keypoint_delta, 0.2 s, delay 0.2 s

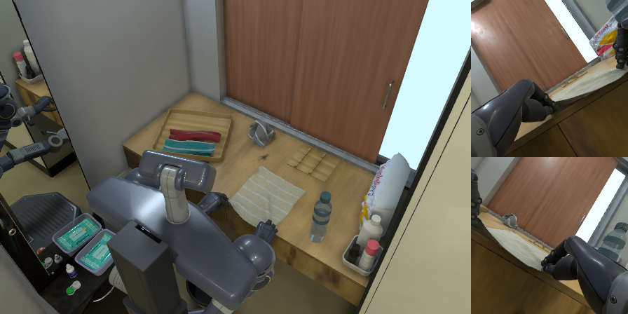R 104 1419 984, 29 64 71, 33 -76 55, 0, tips 15 43 125, 25 49 125, 5 52 126, -13 47 122, -28 49 110. L -57 1418 1102, 61 65 46, -46 76 -46, 0, tips 14 -49 123, 25 -45 124, 3 -51 127, -11 -46 120, -28 -49 109. Base. Camera 2235, -1 72 70, 100 1 0

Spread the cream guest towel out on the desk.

R499475498494509491495511492t503527488i494485494m500491495r500500500l500500500 L497474494493511490494513492t503480491i495508496m501510495r500500500l500500500 B500500500
